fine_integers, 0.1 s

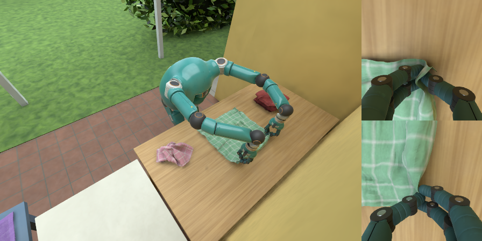R 676 -169 855, 1 0 -100, 100 2 1, 0, tips 0 -3 144, 12 4 147, -12 -3 145. L 667 160 823, 0 0 -100, 100 -2 0, 0, tips 0 6 145, 12 -5 146, -12 -5 146. Base. Camera 789 -766 1763, -49 43 -76, 64 77 2
67588,-16927,85541,22005,22362,86,0,0,-338,14395,1151,377,14689,-1151,-324,14494,66728,15967,82259,22440,21986,60,0,0,614,14460,1151,-499,14594,-1152,-478,14598,0,0,0

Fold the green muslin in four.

66525,-16943,87341,22008,22361,89,2,0,1255,13481,1151,-1241,13892,-1151,-1403,13870,66096,16058,84459,22380,21927,-83,0,0,-1158,13465,1151,905,13884,-1152,949,13900,2,-1,1
